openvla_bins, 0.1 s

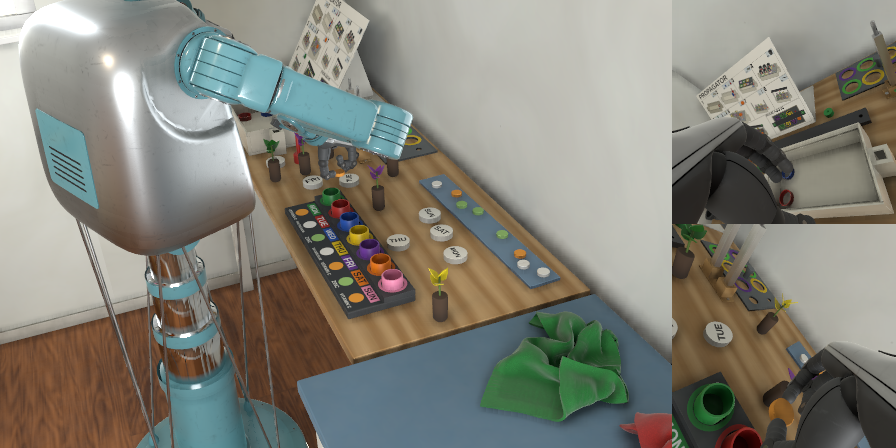R 10 -108 1850, 8 85 52, 78 -37 50, 10, tips 17 28 107, 18 63 108, 6 44 68. L -293 -408 2137, 8 85 52, -66 43 -62, 47, tips 15 -16 125, 21 -78 126, 4 -78 126. Base. Camera 983, -8 -85 -52

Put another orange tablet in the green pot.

124 133 141 127 125 126 18 128 128 128 128 128 128 128 128 128 128 128 128 128 128 128 125 128 128 128 128 128 128 128 128 128 128 128 128
